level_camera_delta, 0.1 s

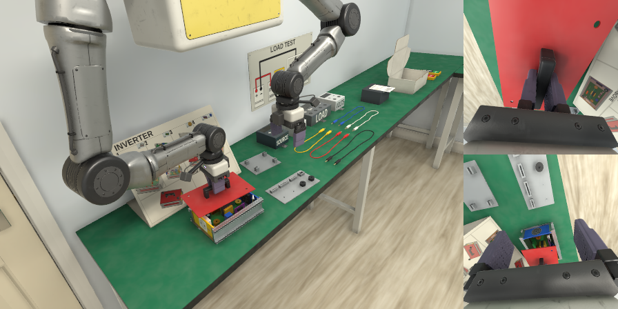R 135 460 848, 0 100 0, 55 0 -84, 94. L -103 556 738, 0 100 0, -56 0 83, 16. Base. Camera 694, -5 52 86, 100 10 0

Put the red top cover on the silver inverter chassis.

R500500500500500500500 L518519507501489500484 B500500500
